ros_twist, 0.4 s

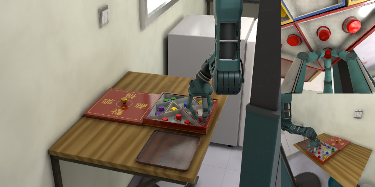R 188 -60 36, -16 15 -97, -94 -33 11, 20, tips 0 -19 152, 15 9 152, -16 9 152. Base. Camera -495 1176 820, 57 -70 -43, -79 -61 -4

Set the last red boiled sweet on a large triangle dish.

twist: {linear: {x: -0.002, y: -0.002, z: -0.008}, angular: {x: 0.00, y: 0.00, z: 0.00}}
gripper: {position: 0.022}
thumb: {thumb_x: 0.000, thumb_y: -0.022, thumb_z: 0.008}
index: {index_x: 0.020, index_y: 0.014, index_z: 0.008}
middle: {middle_x: -0.019, middle_y: 0.009, middle_z: 0.007}
cmd_vel: {linear: {x: 0.000, y: 0.000}, angular: {z: 0.000}}
